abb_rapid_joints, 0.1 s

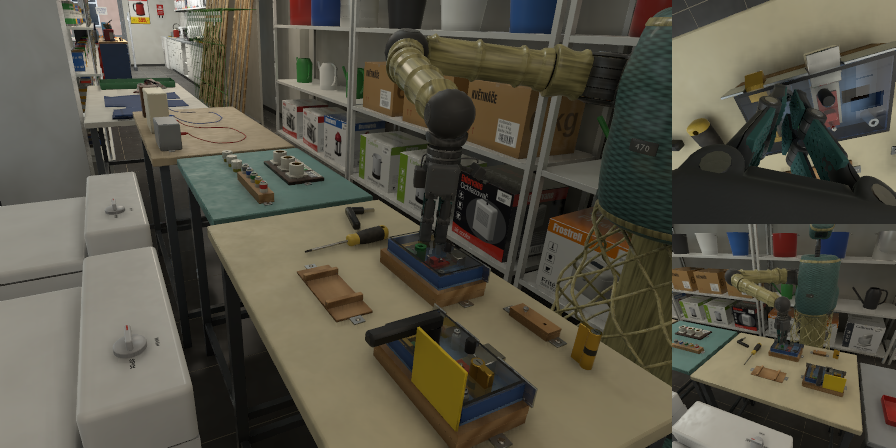R joints 98 34 77 107 93 81 -76, 699 -47 80, 1 -2 -100, 52 85 -1, 8. Torso joints 639. Camera 1216 625 452, -38 -83 -40, -91 41 2
MoveAbsJ [97.8,34.0,77.5,107.4,92.9,81.1,-76.3], vmax, fine, tool0;
g_MoveTo 7.5;
Set_torso [638.6];

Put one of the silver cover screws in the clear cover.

g_MoveTo 0.4;
